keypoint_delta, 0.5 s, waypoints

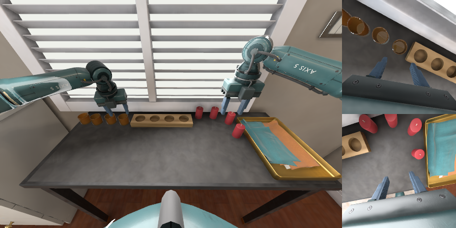R 233 261 352, 0 100 1, 100 0 -1, 55. L -247 327 432, -4 97 24, 98 -1 22, 62. Base. Head 0 38. Camera 435, 0 62 79, 100 0 0

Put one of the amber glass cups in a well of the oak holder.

R549501483500499498500499498 L491529533495498510496498505 B500500500 E499500
